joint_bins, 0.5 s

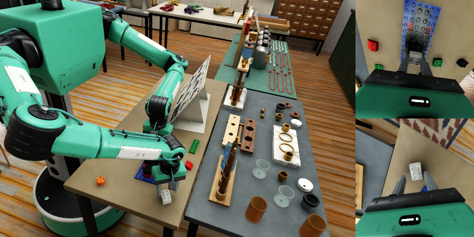R joints 88 31 -117 84 91 -63 -77, 637 -193 759, -1 -1 -100, -77 -64 1, 50. L joints 66 13 -85 95 -113 91 -4, 518 -40 795, 0 -1 -100, -99 -11 1, 30. Torso joints 603. Base. Camera 824 -684 1475, -27 76 -59, 92 38 8

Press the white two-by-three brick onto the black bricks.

126 132 128 129 127 131 127 117 128 126 126 125 127 128 126 0 128 128 128 128
